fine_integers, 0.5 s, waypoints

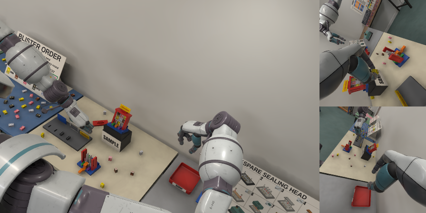R 636 -433 329, 1 0 -100, 27 96 0, 21, tips 21 29 153, 22 87 155, 9 54 93. L 540 48 173, 45 -17 -88, 20 98 -9, 4, tips 22 -39 153, 24 -72 155, 9 -56 79. Base. Camera -224 -643 1274, 69 30 -66, 53 -83 17
63555,-43349,32925,4336,31036,24,2086,2119,2937,15322,2238,8718,15524,891,5407,9268,54011,4806,17302,2334,26466,-1801,374,2155,-3944,15292,2416,-7152,15483,899,-5564,7910,0,0,0

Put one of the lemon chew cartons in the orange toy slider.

63571,-43296,32956,4333,31030,3,2066,2134,2939,15324,2234,8705,15521,889,5415,9287,43767,-815,14237,532,26535,-1484,0,2238,-4608,15140,2516,-6456,15279,898,-5486,7956,-12,14,-1
